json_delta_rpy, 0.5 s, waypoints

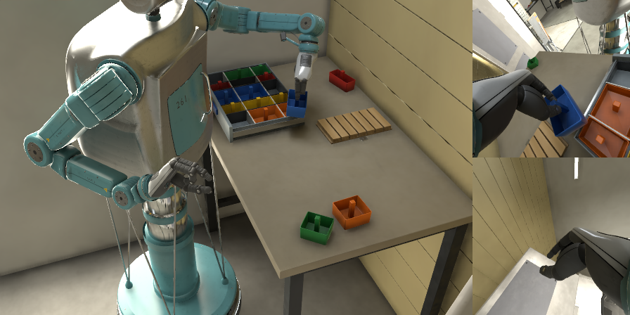R 307 -268 291, 99 1 -11, 11 0 99, 11, tips 15 28 125, 15 65 126, 6 43 74. L 326 369 157, -10 3 -99, -29 96 6, 1, tips 15 -35 124, 16 -57 125, 6 -45 63. Base. Camera 756 -1087 1107, -32 71 -62, 92 39 -3

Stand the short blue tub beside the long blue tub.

{"right": {"position": {"x": 0.1, "y": 0.1, "z": -0.2}, "rotation": {"roll": 0.0, "pitch": 0.0, "yaw": -0.1}, "thumb": {"thumb_x": 0.1, "thumb_y": -0.2, "thumb_z": 0.0}, "index": {"index_x": -0.1, "index_y": -0.2, "index_z": 0.0}, "middle": {"middle_x": 0.0, "middle_y": 0.3, "middle_z": -0.7}}, "left": {"position": {"x": -115.0, "y": 152.6, "z": -3.7}, "rotation": {"roll": 1.6, "pitch": 4.6, "yaw": 19.5}, "grip": 0.00, "thumb": {"thumb_x": 0.9, "thumb_y": -10.1, "thumb_z": -3.1}, "index": {"index_x": 1.5, "index_y": 10.5, "index_z": -3.8}, "middle": {"middle_x": 0.0, "middle_y": 0.0, "middle_z": -0.2}}, "base": {"forward": -0.1, "left": 0.0, "turn_left": 0.0}}
